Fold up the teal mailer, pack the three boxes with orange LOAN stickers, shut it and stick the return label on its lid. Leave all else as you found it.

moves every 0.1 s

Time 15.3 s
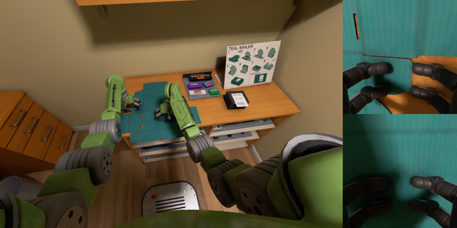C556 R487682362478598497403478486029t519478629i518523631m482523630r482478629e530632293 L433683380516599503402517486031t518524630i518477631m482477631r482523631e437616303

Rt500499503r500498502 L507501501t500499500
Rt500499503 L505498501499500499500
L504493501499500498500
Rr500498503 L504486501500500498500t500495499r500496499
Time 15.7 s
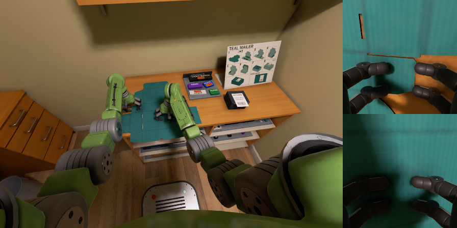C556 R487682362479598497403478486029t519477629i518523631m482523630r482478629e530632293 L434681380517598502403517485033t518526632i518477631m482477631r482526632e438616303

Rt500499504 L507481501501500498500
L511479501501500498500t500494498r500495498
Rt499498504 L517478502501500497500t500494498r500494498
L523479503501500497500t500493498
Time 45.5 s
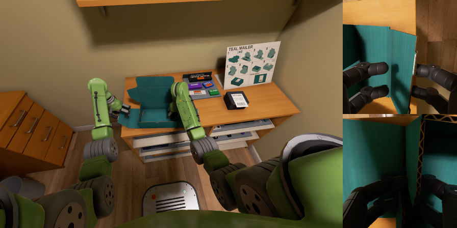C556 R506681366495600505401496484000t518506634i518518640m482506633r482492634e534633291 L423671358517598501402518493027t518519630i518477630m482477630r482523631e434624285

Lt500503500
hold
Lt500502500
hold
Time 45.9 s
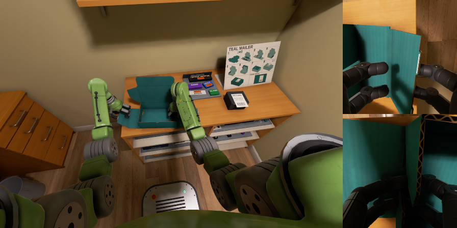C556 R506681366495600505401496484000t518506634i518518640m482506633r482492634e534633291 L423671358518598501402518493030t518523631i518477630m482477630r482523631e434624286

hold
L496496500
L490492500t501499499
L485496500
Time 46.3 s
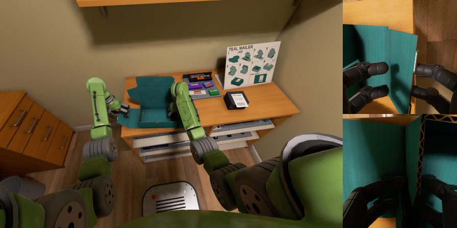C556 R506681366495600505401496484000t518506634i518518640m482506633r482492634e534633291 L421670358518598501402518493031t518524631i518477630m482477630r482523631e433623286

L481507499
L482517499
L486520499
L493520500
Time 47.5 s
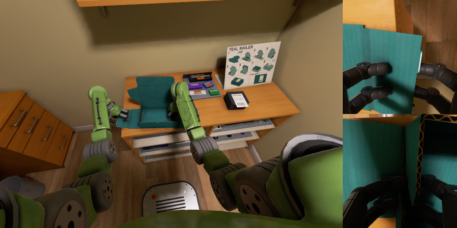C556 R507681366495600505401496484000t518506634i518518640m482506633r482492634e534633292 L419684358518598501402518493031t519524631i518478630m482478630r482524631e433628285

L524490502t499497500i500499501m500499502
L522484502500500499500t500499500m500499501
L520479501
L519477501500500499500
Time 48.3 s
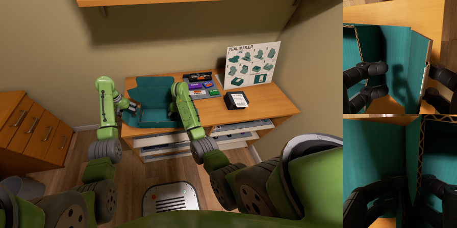C556 R506681366495600505401496484000t518506634i518518640m482506633r482492634e534633291 L436667359520598502402520493031t519524631i518477631m482477631r482524631e439623285

L521479502
L522479502500500498500m500500499
L522479502
L523482502t499498499
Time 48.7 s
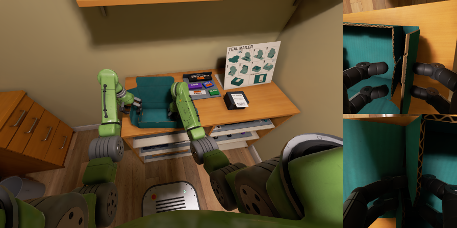C556 R506681366495600505401496484000t518506634i518518640m482506633r482492634e534633291 L445658360522598502403522493031t519524631i518477631m482477631r482523631e442618286

L525485502499500499500
L527489502500500498500
L528495502500500498500
L528503502500500497500
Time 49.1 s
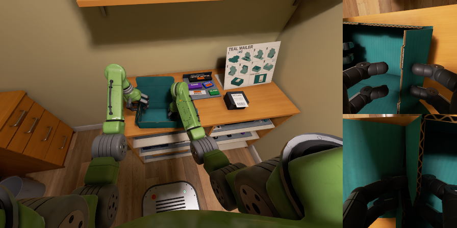C556 R506681366495600505401496484000t518506634i518518640m482506633r482492634e534633291 L455653361524597502403524493031t518523630i518477631m482477630r482523631e446615287

L527510502500500497500
L523518502500500497500t501498500
L518524501500500496500
L509529501
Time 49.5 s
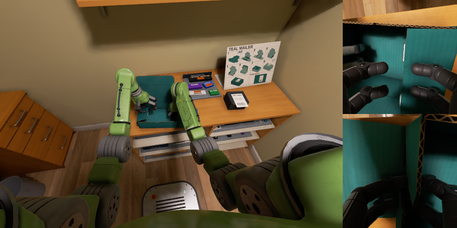C556 R506681366495600505401496484000t518506634i518518640m482506633r482492634e534633291 L466659362528596502404528493029t518521630i518477631m482477630r482523630e449619286

L501531500500500497500t500500501
L498524500t500501500
hold
Lt500502501r500502501
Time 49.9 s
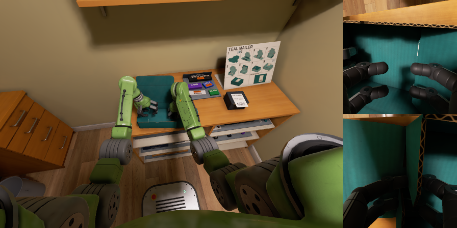C556 R506681366495600505401496484000t518506634i518519640m482506633r482492634e533633292 L467668362530595502405530493028t519521630i518477631m482477630r482521630e449623285

hold
Lt500503501
L496493502500501501500r500502501
L492478505500503503500
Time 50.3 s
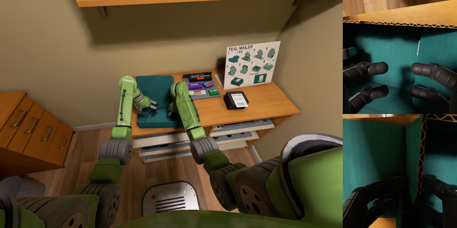C556 R506681366495600505401496484000t518506634i518519640m482506633r482492634e533633292 L466667362530596502405530494030t519522630i518477631m482477630r482522631e449622286

L485463505500503505500t500503501
L478455503500502507500
Rt501502499e500504498 L467460501500501507500t500499500e492468506
Rt501504496 L454471500499500507500r500500499
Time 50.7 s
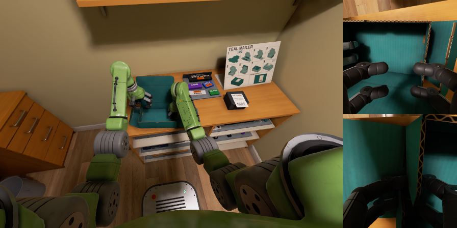C556 R506681366495600505401496484000t518506634i518519640m482506633r482492634e533634291 L459652363522598501403522497032t519525631i518477631m482477630r482523631e447611289

Rt501506494 L447485499499500507500
Rt501508493e500505498 L444495499500500506500e482482499
Rt500511491 L446507499500500504500
Rt500514489 L448518499
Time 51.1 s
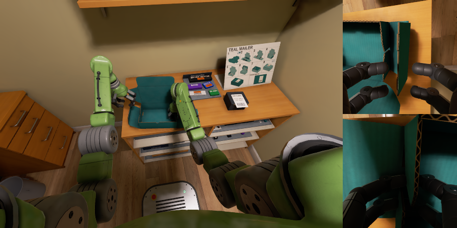C556 R506682366495600505401496485000t519504634i518517640m482506633r482492634e534635291 L433648362513599501401513497030t519523631i518477631m482477630r482523630e439605289

L456530499500500498500
L467538500500500494500
L481542500501500489500
L497540500501500484500
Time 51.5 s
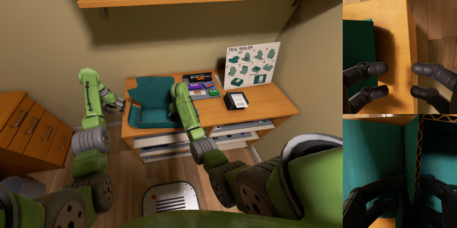C556 R506682366495600505401496485000t519504634i518517640m482506633r482492634e534635291 L418663362523597500403523497030t519523631i518477631m482477630r482523630e430611290

L514530501501500486500
L529515501501500491500
L537504501501500495500
L537498501500500496500
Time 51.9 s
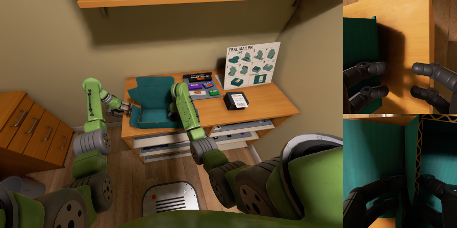C556 R506682366495600505401496485000t519505634i518517640m482506633r482492634e534635291 L428671362538593501407538498030t519523631i518477631m482477630r482523630e431615289

L535493501500500496500m500500501
L533489501
L531490501500500500500m500500501
L529492501499500502500
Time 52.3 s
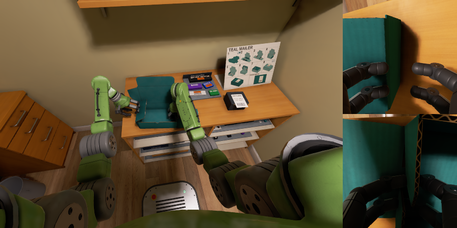C556 R506682366495600505401496485000t519505634i518517640m482506633r482492634e534635292 L442667363540591502409540498030t519523631i518478630m482478630r482523630e436615287

L525498500499500504500m500499501
L521506500500500507500
L515513501500500511500
L508519500499500514500m500497502
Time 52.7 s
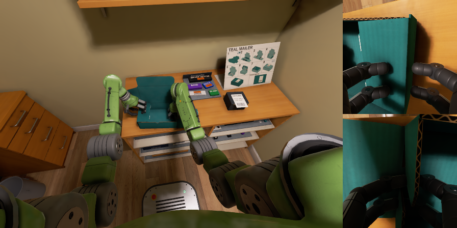C556 R506682366495600505401496485000t519505634i518517640m482506633r482492634e534635292 L451668363531595501405531497029t519523631i518478630m482478630r482523630e443616287

L503520500505499516500e514521487
Re500502498 L501521500515498517500e515536470
L500519500522498515500i500500501
L498516500526498512500m500501499
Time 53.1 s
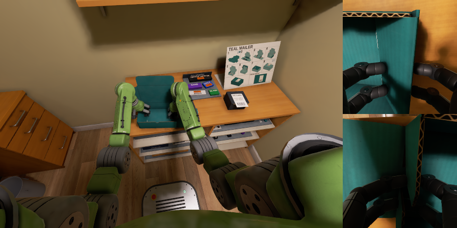C556 R506681366495600505401496485000t519505633i518518640m482506633r482492634e533634292 L451675364509598520400509498032t519523631i518475630m482476632r482523630e448628276

L498515502527498509500i500502501
L498511504525498506500i500503501
L497508504518499503500
L497504502509500502500i500505500
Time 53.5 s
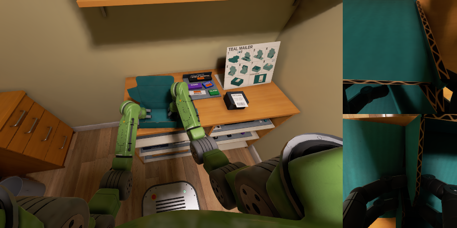C556 R506681366495600505401496485000t519505633i518518640m482506633r482492634e533634292 L451678366499586551400501497034t519523631i518473632m482477631r482523630e450639259

Li500506500
Li500506499
Li500507499
Li500505499
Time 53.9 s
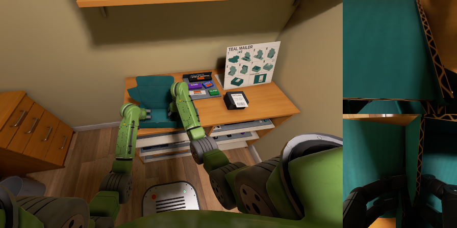C556 R506681366495600505401496485000t519505633i518518640m482506633r482492634e533634292 L451679366499585553400500497033t519523631i518474632m482477631r482523630e450639257

Lt500496500i500503499m500505500r500495500
Li500502499
Lt500496500m500505500
Lt500502500i500501500m500505500
Lt500499498i500507497m500506497r500495498
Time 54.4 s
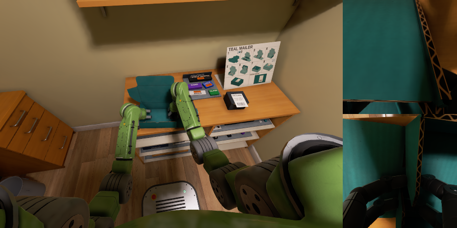C556 R506681366495600505401496485000t519505633i518518640m482506633r482492634e533634292 L451679366499585553400500497031t519520631i518473631m482480631r482520631e450639257

Lt500492494i500517492m500516491r500485492
Lt500485491i500526486m500523485r500477486
Li500526485m500524484r500477485
Lt500488494i500523487m500522486r500478487
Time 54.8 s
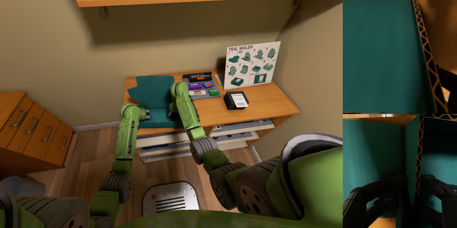C556 R506681366495600505401496485000t519505633i518518640m482506633r482492634e534634292 L450679366498585553400500497019t519516627i518481629m482486629r482515628e450639257

Rt499503500 L500500500t500490496i500518489m500519488r500480489
Rt499507497 L500500500i500516490
Rt498510494 L499499500
Rt499514490 L498499500500500500500m500519487
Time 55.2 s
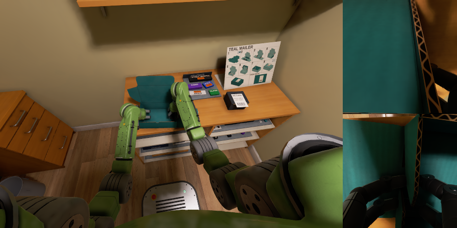C556 R506681366495600505401496485000t518504634i518517640m482506633r482492634e534634292 L450679366499585553400500497016t519514628i518482629m482486629r482514628e450639257

Rt499515489
Rt500516488 L498500500
Lt500494497i500514491m500517489r500484491
Lt500496498i500512493m500514491r500487493
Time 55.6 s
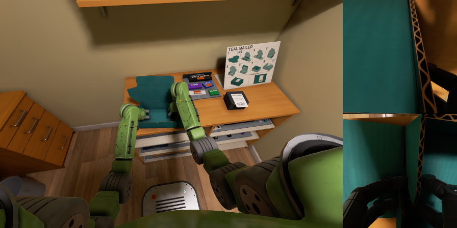C556 R506681366495600505401496485000t518506634i518518641m482506633r482492634e533634292 L450679366499585553400500497016t519514628i518482629m482486629r482514628e450639257

Lt500495497i500514491m500516489r500485491
Lt500493496i500517489m500519487r500482489
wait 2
Lm500519486
hold
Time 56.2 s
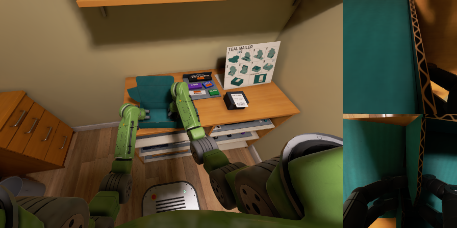C556 R506681366495600505401495484000t518506634i518519641m482506633r482492634e533634292 L450679366499585553400500497015t519514627i518483629m482486629r482514628e450639257

hold
L498501501502500500500
L498502501504500500500
L498503500504500500500
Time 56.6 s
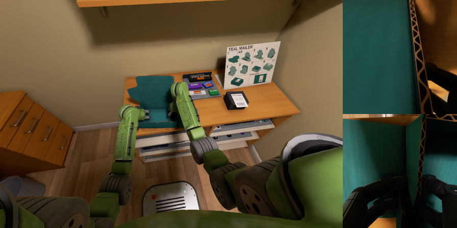C556 R506681366495600505401496485000t518506634i518519641m482506633r482492634e533634292 L449679366499583555400500497015t519513627i518483628m482486629r482513628e450640256

L498505501504500501500m500520486
L498506501503500501500
L499506500502500500500t500494498i500515491
L499507500502500500500i500515492
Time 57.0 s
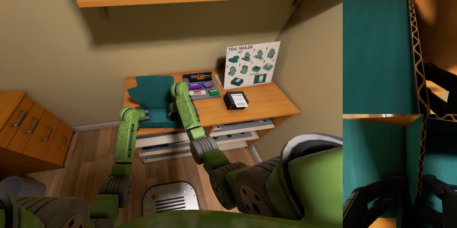C556 R506681366495600505401496485000t518506634i518519641m482506633r482492634e533634292 L449680367498581558400500497013t519513626i518484627m482487629r482513628e450641254

L499507501502500500500
hold
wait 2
L499509501504500500500
L499511501505500500500
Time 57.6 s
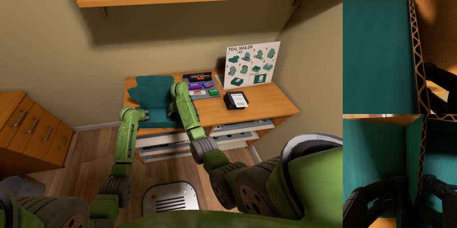C556 R506681367495600505401496485000t518506634i518519641m482506633r482492634e533634292 L449680367498581559400500497013t519513626i518484627m482487629r482513628e450641254

L499512501506500500500t500495499i500513493
L499514501507500500500t500493497i500514492m500517488
hold
hold
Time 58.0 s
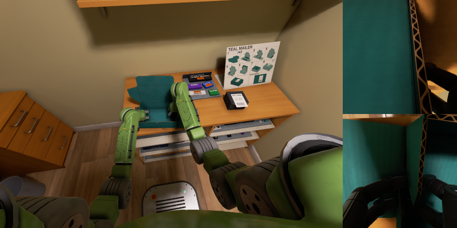C556 R506681367495600505401496485000t518506634i518519641m482506633r482492635e533634293 L449680367497580560400499496010t519512626i518487627m482489628r482512628e450641254

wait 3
R500510498t500501500i500490498m500495498r500505498 L499515501t499496498i500510495m500513491r500487492
R500507499500500499500t500500499i500499500m500499500r500501500 L500516501507501499500t499497498i500507495m500511492r500489493
R500505500t500499500i500500502m500501500r500499500 L500516501508501499500t500499500i500505497m500509494r500491495
R499502500500500500500t500499500i500501504m500502500r500498500 L500517501508500500500i500504498m500508495r500492496
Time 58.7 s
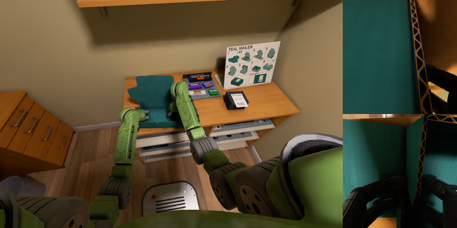C556 R506681366495600505401496485000t518504635i518519641m482507633r482490635e533634292 L449679367497579561400500496009t518513626i518487626m482489628r482512628e450641253

Rt500499500i500501505m500502500r500498500 L500518500509500500500t501500500i500503498m500507495
R499502501t500498499i500502504m500503499r500497499 L500518500509501499500i500501499m500505496r500494496
Rt500485498i500520506m500511499r500490498 Lt500501500i500499500m500504497
R500503501500501499500t501476496i500538504m500515498r500486497 Li500498502m500503498r500494497
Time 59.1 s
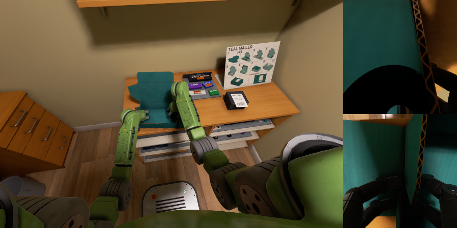C556 R506680366494600505401495485008t518495634i518520645m482513632r482485634e533634292 L449680368497578563400499495009t519514626i518489625m482491627r482512628e450642252

R500494499497507499500t501475496i500548501r500489497 L500518499i500498501r500495497
R500483497494512499500t500486498i500551497r500494498
R501464499496509499500t500495499i500525495m500503499 Lt500494500i500505499m500509497r500489496
R505452500499503501500i500498499r500500499
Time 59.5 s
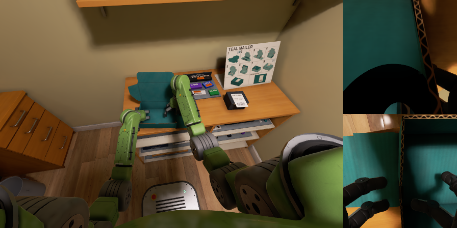C556 R507669365495600500400495497077t518476631i518569644m482523631r482477631e533630294 L449679367497577563400499496007t519512627i518490626m482491627r482512628e450642252

R524460501500500505500t500501500i500485502e514479501 Le499508486
R544478502499500508500i500484502
R555498503499500507500i500489501
R556514502499500505500i500493500
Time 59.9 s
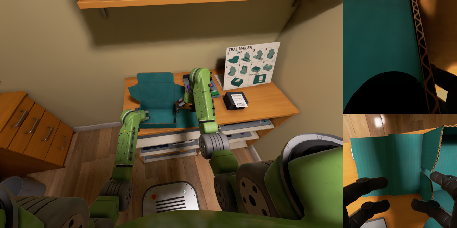C556 R526663366485599500401485497059t518477631i518552646m482523631r482477631e541626294 L449680367497577564400499496006t519512628i518490626m482490628r482512628e449643252

R555522502499500503500i500494500
R549523502i500495500
R529515502500500500500i500495500 L500518499506501499500
R509506501i500495500
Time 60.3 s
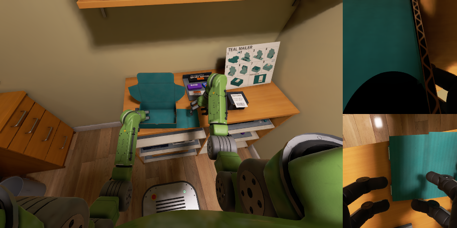C556 R542670366482598499402482497054t518477631i518547646m482523631r482477631e549629292 L449680367497577564400499496006t519512628i518490626m482490628r482512628e449643252

R500501501i500495498
Ri500495496
Ri500495494
Ri500496494
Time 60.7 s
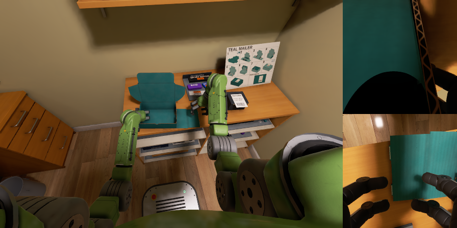C556 R543670366483599500402483497045t518477631i518539641m482523631r482477631e549629292 L449680367497577564400499496006t519512628i518490626m482490628r482512628e450643252

Ri500496494
R498500501i500496494
Ri500496494 Lr500490496
Ri500496494
R499501501i500496495
Ri500496497
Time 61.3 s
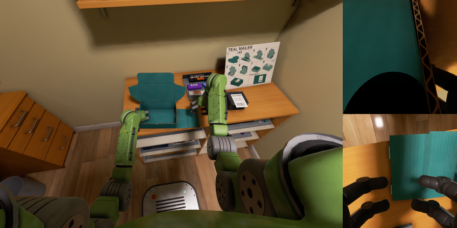C556 R543670366483599500402483497038t518477631i518532632m482523631r482477631e549629292 L449680367497577564400499496006t519512628i518490626m482490628r482512628e450643252

R499502501i500496499 Lt500495498i500505498m500511495r500488494
R501512499i500496500 L500518499503501499500t500490494i500512493m500518489r500481488
R502524498500501500500i500495500 L500516498500501499500t500488493i500514491m500520487r500479486
R502528497i500495500 L500515498498502499500
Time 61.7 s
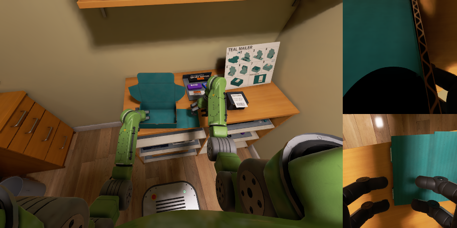C556 R543674366483599500402483497034t518477631i518528631m482523631r482477631e549632291 L449680367497578562400499496005t519512628i518490626m482490628r482512628e450643253

R501526498i500496500 L500514497496502499500
R499521499 L500513496494501499500
R497517499 L500512496493500499500i500515491r500479488
R493510499 L500511496494500499500
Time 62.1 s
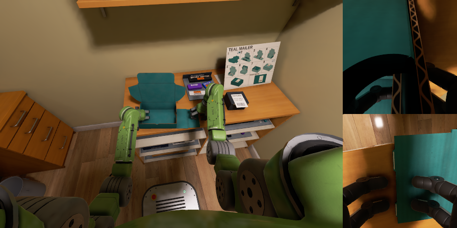C556 R543685364483599500402483498030t518478630i518524631m482523631r482477630e550635289 L449680367499582557400500498005t519511628i518490627m482490627r482512627e450642255

R490504499
R488503498t500499501
R489503499
R493501499t500499501r500500501
